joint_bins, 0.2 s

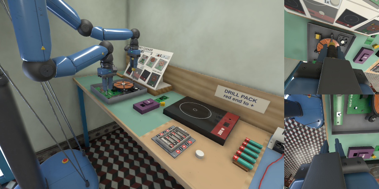R joints -16 -12 117 0 -105 -82, 348 -138 972, 1 0 -100, 99 15 1, 24. L joints -20 45 48 0 -93 25, 643 3 1040, 0 -1 -100, 8 -100 1, 30. Torso joints 845. Base. Camera -3 -820 1295, 61 66 -43, 76 -65 7

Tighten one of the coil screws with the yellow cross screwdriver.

128 128 128 128 128 128 65 128 129 127 127 129 38 1 128 128 128 128
